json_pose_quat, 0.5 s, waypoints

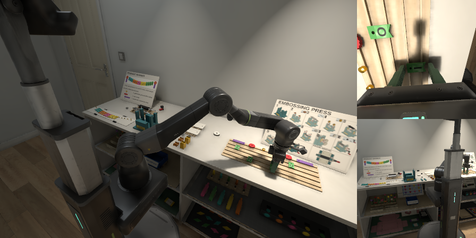R 487 -581 27, 0 0 -100, -100 -5 0, 57. Base. Camera -310 -474 654, 75 45 -49, 52 -85 1
{"arm": {"position": [0.487, -0.581, 0.027], "rotation": [0.000, 0.726, -0.688, -0.001], "gripper": 0.057}, "base": [0.000, 0.000, 0.000]}

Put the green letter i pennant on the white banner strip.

{"arm": {"position": [0.487, -0.582, 0.027], "rotation": [0.000, 0.726, -0.688, 0.002], "gripper": 0.005}}
